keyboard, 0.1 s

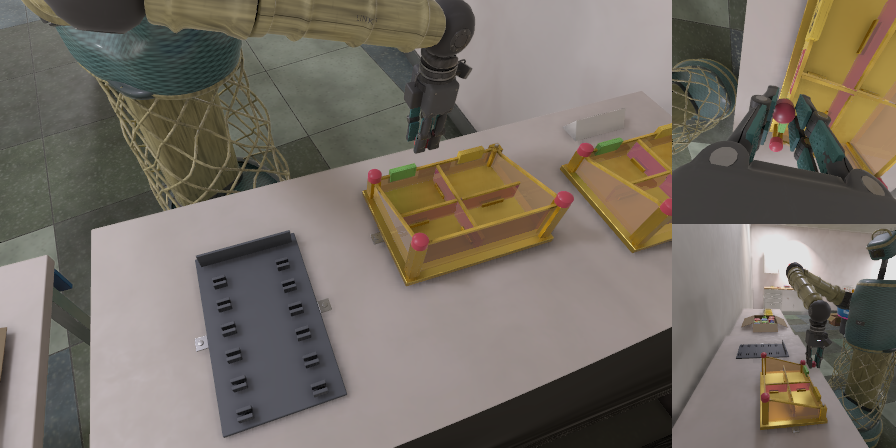R 167 599 638, 0 100 0, 31 0 -95, 25. Base. Camera 736, -1 82 58, 100 1 0

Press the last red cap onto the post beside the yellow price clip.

> d23 f1 w6 x25
